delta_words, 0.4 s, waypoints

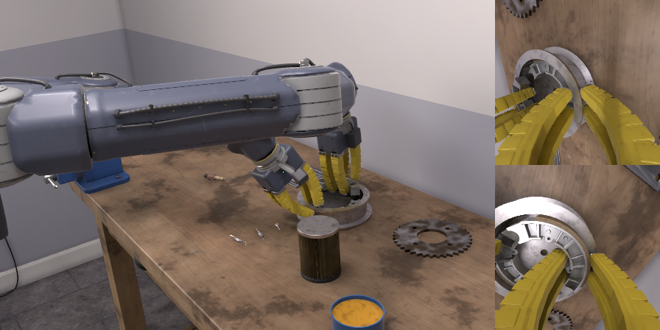R 161 564 1215, 8 99 13, 60 -15 78, 26. L 76 574 1132, 49 85 17, -69 50 -53, 10. Camera 616, -4 38 93, 99 10 0

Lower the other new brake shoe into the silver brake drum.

R right 5 down 2 away 5 tipaway 1 tipright 1 open 15 L right 1 down 2 near 1 tipaway 0 close 9
